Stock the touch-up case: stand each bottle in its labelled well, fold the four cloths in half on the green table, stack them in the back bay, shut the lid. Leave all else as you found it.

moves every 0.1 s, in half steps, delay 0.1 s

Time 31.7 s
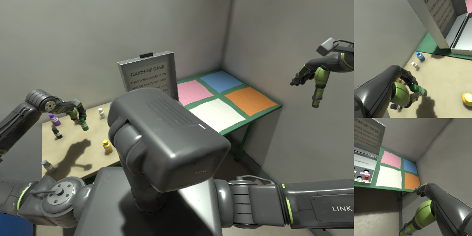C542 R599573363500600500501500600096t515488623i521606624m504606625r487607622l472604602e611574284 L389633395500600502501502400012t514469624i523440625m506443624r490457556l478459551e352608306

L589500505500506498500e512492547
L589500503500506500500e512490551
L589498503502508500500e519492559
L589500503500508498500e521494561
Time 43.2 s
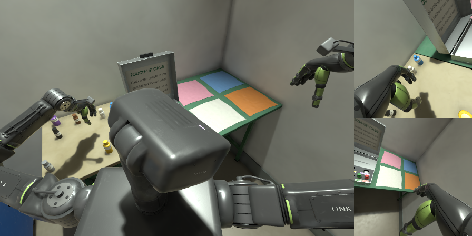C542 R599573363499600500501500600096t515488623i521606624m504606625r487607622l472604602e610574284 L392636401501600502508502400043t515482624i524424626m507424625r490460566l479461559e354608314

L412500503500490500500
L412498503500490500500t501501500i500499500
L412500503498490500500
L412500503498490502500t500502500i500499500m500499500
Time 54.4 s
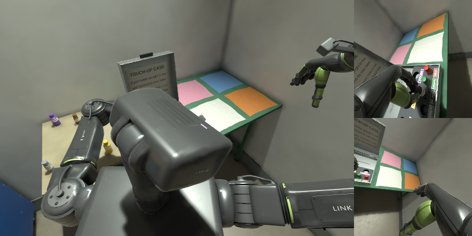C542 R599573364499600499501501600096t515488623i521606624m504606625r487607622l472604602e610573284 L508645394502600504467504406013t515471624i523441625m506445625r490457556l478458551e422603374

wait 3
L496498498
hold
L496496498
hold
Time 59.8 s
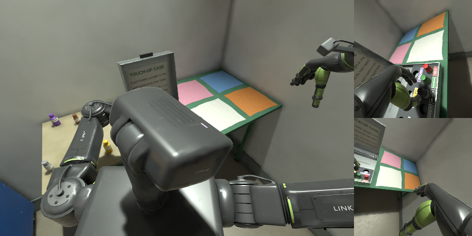C542 R599573364499600499501501600096t515488623i521606624m504606625r487607622l472604602e611573284 L507647394502600504467505406034t515478624i523429625m506429625r490460566l479461559e421605374

Le504490500
hold
hold
hold
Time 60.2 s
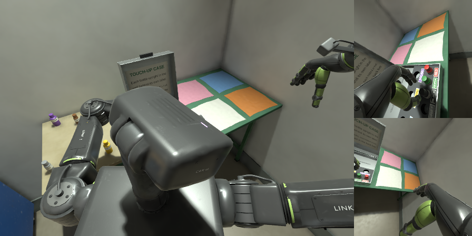C542 R599573364499600499501501600096t515488623i521606624m504606625r487607622l472604602e611573284 L507645394501600504467504406034t515478624i523429625m506429625r490460566l479461559e421603374

hold
L488490499
L474482498
L460472495
L445466494i500499500m500499500
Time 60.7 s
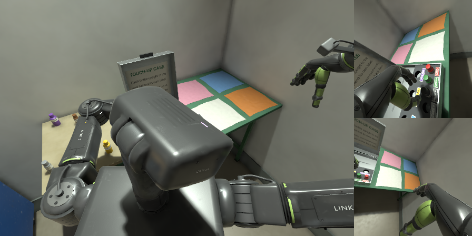C542 R599573364499600499501501600096t515488623i521606624m504606625r487607622l472604602e611573284 L505643394502600504467505406034t515478624i523429625m506429625r490460566l479461559e419602373

L431468489500498500500
L420476482498496500500e432486477
L414486478498494502500e426488472
L414494476500492502500t500501500i500499500m500499500
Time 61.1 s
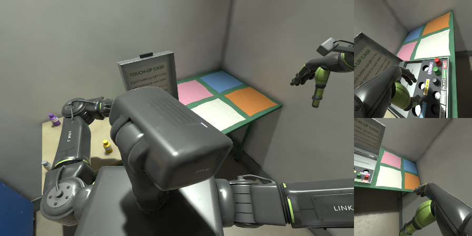C542 R599573364499600499501501600096t515488623i521606624m504606625r487607622l472604602e611573284 L491637392502600504469504405034t515478624i523429625m506428625r490460566l479461559e405600370

L414498476500492500500
L414500476498492500500
L414500474498494500500
L414498474498494500500t500501500i500499500m500499500
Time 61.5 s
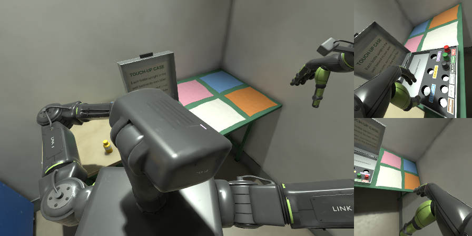C542 R599573364499600500501500600096t515488623i521606624m504606625r487607622l472604602e610573284 L472637387501600504474504403036t515478624i523428625m506427625r490460566l479461559e388600362

L414498476498492502500e429502439
L414498476498492502500t500502500e431500431
L414498474498492500500
L412500475498492500500i500499500m500499500
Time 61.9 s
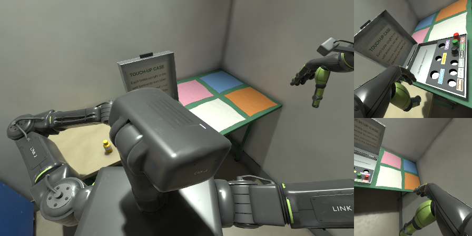C542 R599573364499600500501500600096t515488623i521606624m504606625r487607622l472604602e611574284 L453636381501600503480503402038t515479624i523427625m506427625r490460566l479461559e372602348

L412500477498494500500
L414500476498494500500t500501500i500499500m500499500
L414500476498492502500
L414498476500492502500i500499500m500499500
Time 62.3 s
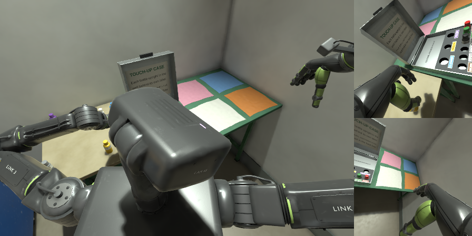C542 R599573363499600500501500600096t515488623i521606624m504606625r487607622l472604602e611574284 L434636376501600502485502401040t515480624i523426625m506426625r490460566l479461559e358605327

L414498476500492500500
L414500476498492500500t500501500i500499500m500499500
L414500476498492500500
L414498476498492500500t500502500i500499500m500499500
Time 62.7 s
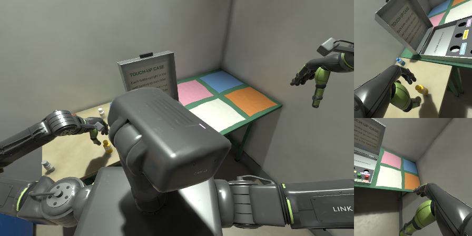C542 R599573363499600500501500600096t515488623i521606624m504606625r487607622l472604602e611574284 L415636370500600502491502400041t515481624i523425625m506425625r490460566l479461559e352607302

L414498476498492500500e505512405
L416500478498492500500i500499500m500499500e510514415
L416500478500494500500e518514420
L414500478500494500500t500501500i500499500m500499500e519514428
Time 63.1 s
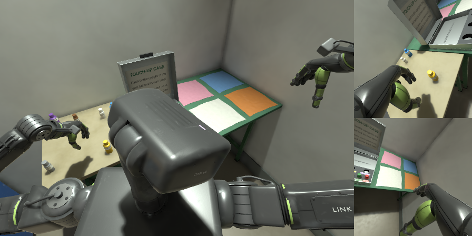C542 R599573363499600500501500600096t515488623i521606624m504606625r487607622l472604602e610574284 L396636365500600501497501400044t515483624i523424625m506424625r490460566l479461559e353609280

L414500476498492500500
L416498478498492502500i500498500m500499500
L416500478498492502500m500499500
L416500478498492500500t501501500m500499500
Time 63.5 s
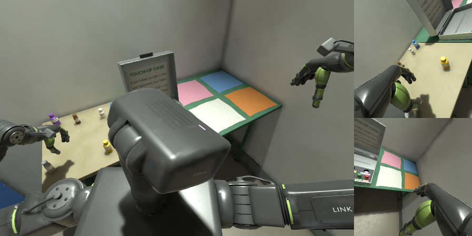C542 R599573363500600500501500600096t515488623i521606624m504606625r487607622l472604602e610574284 L377636360500600501502501400045t514483624i523423625m506423625r490460566l479461559e357611267

L420502480498492500500e512510475
L430506481500494500500
L445516486500494500500
L461526491
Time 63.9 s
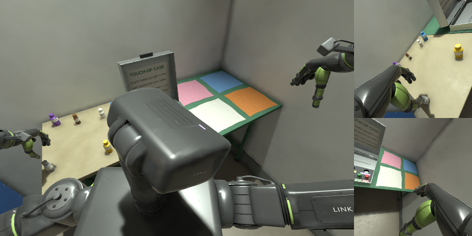C542 R599573363499600500501500600096t515488623i521606624m504606625r487607622l472604602e611573284 L360637355500600500508500400047t515484624i523422625m506422625r490460566l479461559e360613260

L480534498
L492538501
L498536500
L500530502
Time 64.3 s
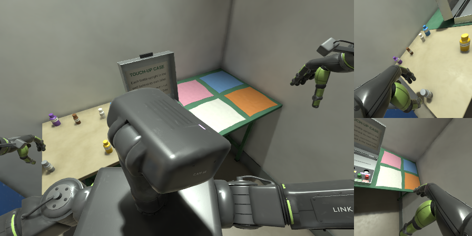C542 R599573363499600500501500600096t515488623i521606624m504606625r487607622l472604602e611573284 L354644353500600500510500400047t515484624i523422625m506422625r490460566l479461559e361613257

L502518502
hold
hold
hold
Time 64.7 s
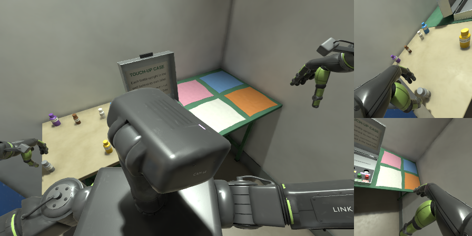C542 R599573363500600500501500600096t515488623i521606624m504606625r487607622l472604602e611573284 L354649353500600500510500400047t515484624i523422625m506422625r490460566l479461559e362613256

hold
hold
L500500504
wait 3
L502508502i500501500
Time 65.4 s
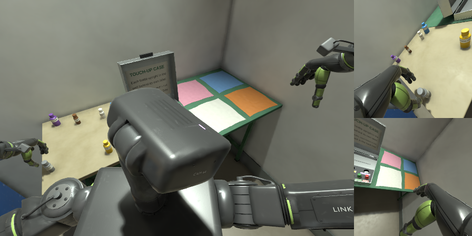C542 R599573363500600500501500600096t515488623i521606624m504606625r487607622l472604602e611573284 L354649354500600500510500400047t515484624i523422625m506422625r490460566l479461559e362613256

L502518502t500499500e502508498
L502524502t500495500i500502500m500503500
L500524502t500498500i500502500
L500522500t500495500i500503500
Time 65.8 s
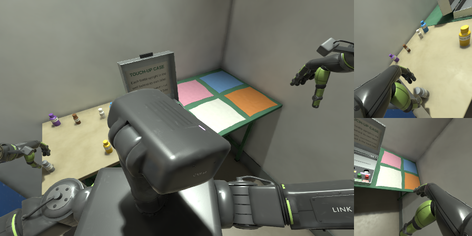C542 R599573363500600500501500600096t515488623i521606624m504606625r487607622l472604602e610574284 L355653354500600500510500400044t515482624i523423625m506423625r490460566l479461559e362614256

L500520500t500501500i501500500
L500516502t500495500i500502500m500502500
L500514502t500501500i500501500m500501500
L500510502
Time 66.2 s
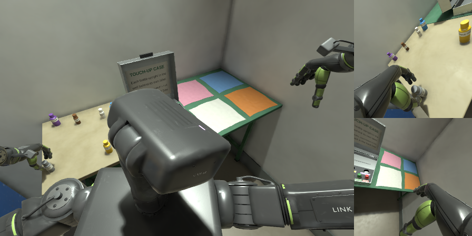C542 R599573363500600500501500600096t515488623i521606624m504606625r487607622l472604602e610573284 L355657353500600500510500400039t515479624i524425625m506426625r490460566l479461559e362614255

hold
hold
Lt500496500i500505500m500505500
hold
Li500505500m500505500
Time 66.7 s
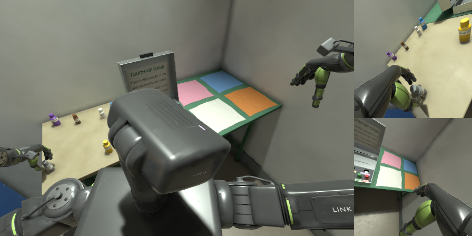C542 R599573363500600500501500600096t515488623i521606624m504606625r487607622l472604602e610573284 L355658353500600500510500400039t515481624i524427625m506427625r490460566l479461559e362614255

Lt500497500i500505500m500505500
Lt500497500i500505500m500505500
Lt500497500i500505500m500505500
Lt499497500i500505500m500505500
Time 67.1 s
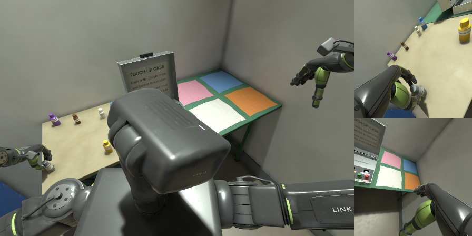C542 R599573363500600500501500600096t515488623i521606624m504606625r487607622l472604602e610573284 L355658353500600500510500400027t516476624i524434625m506434625r490460566l479461559e362614255

Lt499496500i500505500m500505500
Li500505500m500505500
Lt500496500i500505500m500505500
Lt500499500i500506500m500505500
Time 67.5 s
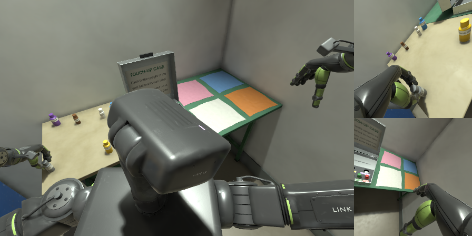C542 R599573363500600500501500600096t515488623i521606624m504606625r487607622l472604602e610573284 L355658353500600500510500400018t515472624i524439626m506440625r490460566l479461559e362614255

Lt500501500i500501500m500505500
Lt501496499i499503499m500502499
Lt501487497i499504498m500503498r500500498l500500499
Lt502481495i499507497m500505496r500500497l500500497
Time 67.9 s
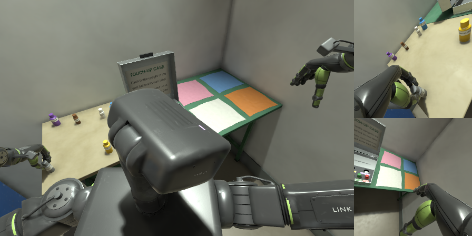C542 R599573363500600500501500600096t515488623i521606624m504606625r487607622l472604602e610573284 L355658353500600500510500400016t515474624i524442626m506444626r490460566l479461559e362614255

Lt501486497i499506498m500504498
Li499507498m500506497r500500497
Li498508498r500500497l501499498
Ll501499498
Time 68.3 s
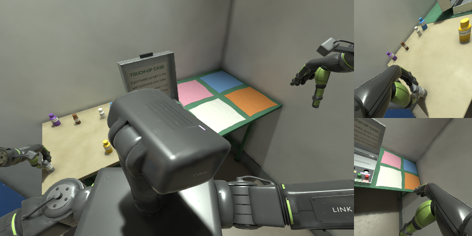C542 R599573363500600500501500600096t515488623i521606624m504606625r487607622l472604602e610573284 L355658353500600500510500400013t515470624i524441626m506443625r490460563l479461557e362614255

Lr500500497l501499498
Ll500500498
L500500502r500499497l500500498
hold
L500498502t501486496l500499498
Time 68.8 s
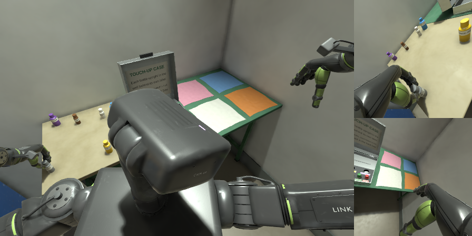C542 R599573363500600500501500600096t515488623i521606624m504606625r487607622l472604602e610573284 L355658353500600500510500400013t515471624i524442626m507443625r490460559l479460553e362614255

L500486502i499508497r500499499
L500472502t502486496
L500456502i498509497r500499499l500499499
L502446502e496502506
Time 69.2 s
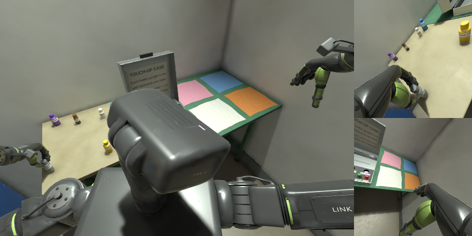C542 R598573363500600500501500600096t515488623i521606624m504606625r487607622l472604602e610573284 L355655353500600500510500400013t514470624i524442626m507443625r490459557l478459552e362614255

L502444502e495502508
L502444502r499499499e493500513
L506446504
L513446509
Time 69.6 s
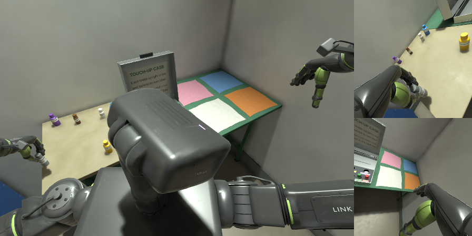C542 R599573363499600500501500600096t515488623i521606624m504606625r487607622l472604602e610574284 L355643353500600500510500400013t515470624i524441626m507443625r490458556l478458551e361614257

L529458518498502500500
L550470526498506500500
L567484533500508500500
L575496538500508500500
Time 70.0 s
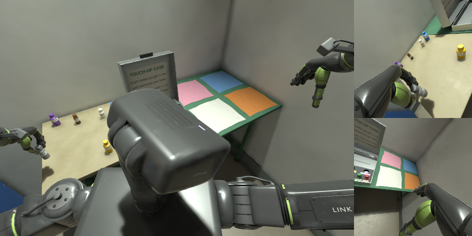C542 R598573363500600500501500600096t515488623i521606624m504606625r487607622l472604602e610573284 L361634357500600500508500400013t515470624i524441626m507443625r490457556l478458551e358612263

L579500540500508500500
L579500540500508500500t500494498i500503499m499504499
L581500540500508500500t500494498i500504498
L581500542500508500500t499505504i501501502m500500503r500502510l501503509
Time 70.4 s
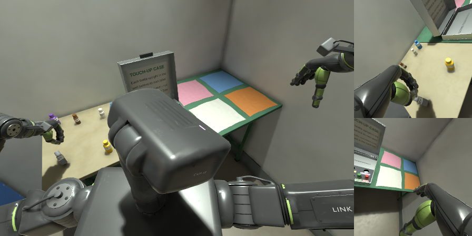C542 R599573363500600500501500600096t515488623i521606624m504606625r487607622l472604602e610573284 L379633365500600500501500400000t516459621i522449624m506449622r490457556l478458551e354609274

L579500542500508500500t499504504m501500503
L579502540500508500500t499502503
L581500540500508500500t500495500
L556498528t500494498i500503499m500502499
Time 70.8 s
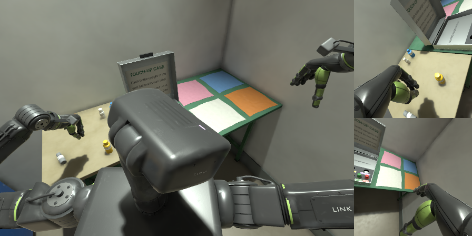C542 R599573363500600500501500600096t515488623i521606624m504606625r487607622l472604602e610574284 L396633373499600499495499400000t515463625i524449626m506449625r490460565l479461559e352608291

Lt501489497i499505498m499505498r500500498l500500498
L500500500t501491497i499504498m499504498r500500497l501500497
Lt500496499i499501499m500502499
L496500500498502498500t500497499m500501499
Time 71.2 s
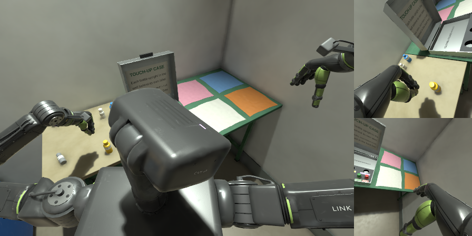C542 R599573363499600500501500600096t515488623i521606624m504606625r487607622l472604602e610574284 L404633377499600499493499400000t515458624i524451625m506450625r490459564l479461558e352607300

L488502501498506494500t500500499i500498500m500498500r500500501l500500501
L478504498495510488500t500505500i501493501m500493500r500500502
L467506494493514485500t500506500i501491501m500492500l500500502
L462506495493518483500t500508501i500491500m500491500r500500502
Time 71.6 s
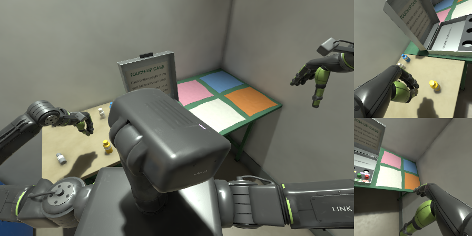C542 R599573363499600500501500600096t515488623i521606624m504606625r487607622l472604602e610574284 L401634376504600497489498401000t515459624i524448625m506448625r490460564l479461558e351607296

L460508495492520481500l500500501
L462508495492518479500t500506500i500494499m500494500
L462508495492518481500i500496500
L462508495492518481500t500506500i500494500m500494500
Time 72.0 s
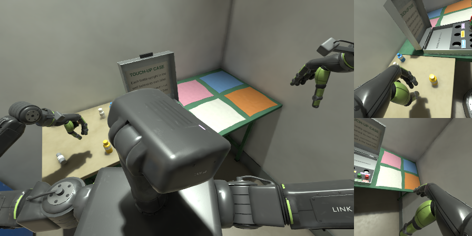C542 R599573363499600500501500600096t515488623i521606624m504606625r487607622l472604602e610574284 L393636374517598490475494403014t515467625i524439625m506439625r490460566l479461559e352607289

L462508495491518481500
L462508495491518481500t500506500i500495500m500494500
L462508497492520481500
L462508497492520481500t500506500i500495500m500495500
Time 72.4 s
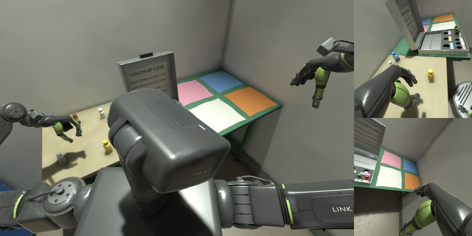C542 R599573363499600500501500600096t515488623i521606624m504606625r487607622l472604602e610574284 L385637373530593480461493408026t515473624i524433625m506433625r490460566l478461559e352608289

L462508497492518481500
L464510497492518481500t500506500i500494500m500495500
L466510497491518481500m500496500
L468512496491518481500t500506500i500494500m500494500
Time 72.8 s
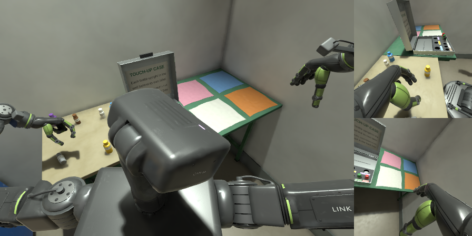C542 R598573363500600500501500600096t515488623i521606624m504606625r487607622l472604602e610574284 L377639371540587470447495415037t515479624i524427625m506427625r490460566l478461559e351608294

L470514496491518481500
L472514496493518483500t501505500i500495500m500495500
L474516498493516485500i500497500
L474520498493512488500
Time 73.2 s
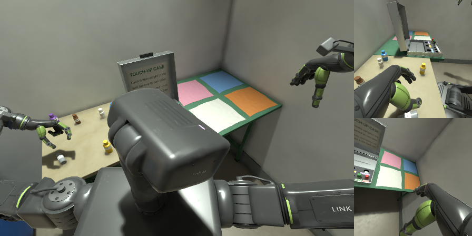C542 R598573363500600500501500600096t515488623i521606624m504606625r487607622l472604602e610574284 L370642370548578459436499423049t515485624i524421625m506421625r490460566l478461559e352609302

L472526496t500501500
L473530494
L477534494
L480538496
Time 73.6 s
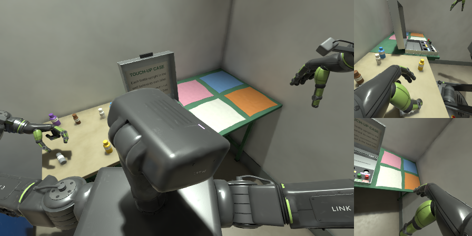C542 R598573364500600500501500600096t515488623i521606624m504606625r487607622l472604602e610574284 L364647368549574454432500427052t515487624i524420625m506419625r490460566l478461559e352611308

L482540497
L484536499
L486532499
L492524499
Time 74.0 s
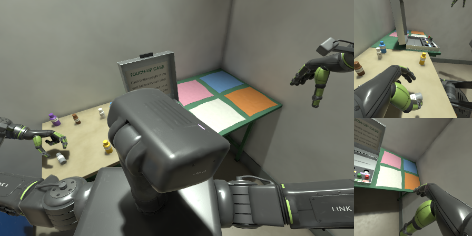C542 R598573363500600500501500600096t515488623i521606624m504606625r487607622l472604602e610574284 L360656368549574454432500427053t515487624i524420625m506419625r490460566l478461559e353613310

hold
L500500500
hold
hold
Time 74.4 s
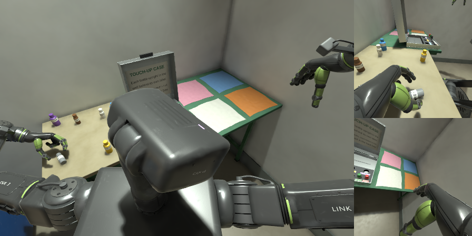C542 R598573363500600500501500600096t515488623i521606624m504606625r487607622l472604602e610574284 L358659367549574454432500427053t515487624i524420625m506419625r490460566l478461559e353614311

hold
hold
L502498500
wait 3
L502510500t500499500i500501500m500501500
L504522500
L504528502502502500500t500494500i500503500m500503500
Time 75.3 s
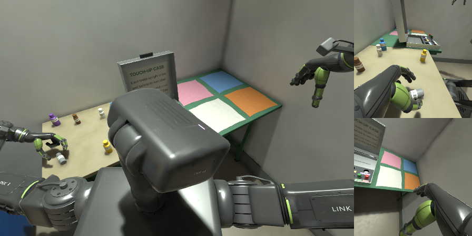C542 R598573363500600500501500600096t515488623i521606624m504606625r487607622l472604602e610574284 L359660367549574454432500427052t515487624i524420625m506419625r490460566l478461559e353614311

L504528502t500497500
L502522502t500495500
L502518500t500499500i500502500m500502500
L502516500t500496500i500502500m500502500
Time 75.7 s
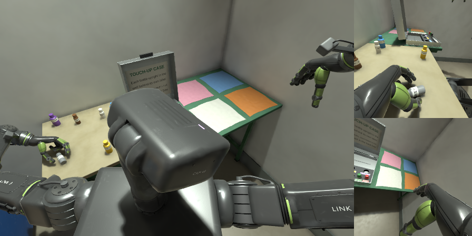C542 R598573363500600500501500600096t515488623i521606624m504606625r487607622l472604602e610574284 L359666367549575454431501427046t515483624i524422625m506422625r490460566l478461559e353615312

L500514502t500501500i499500500m500501500
L500508502t500501500i500501500
L500506500
Lm499500501
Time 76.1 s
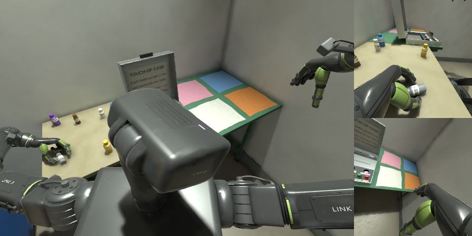C542 R599573363500600500501500600096t515488623i521606624m504606625r487607622l472604602e610574284 L360668367549575455431501427043t515482624i523423625m507424625r490460566l478461559e354616313

Lt500495500i500505500m499504501
hold
Li500505500m499504501
Lt500496500i500505500m499505500
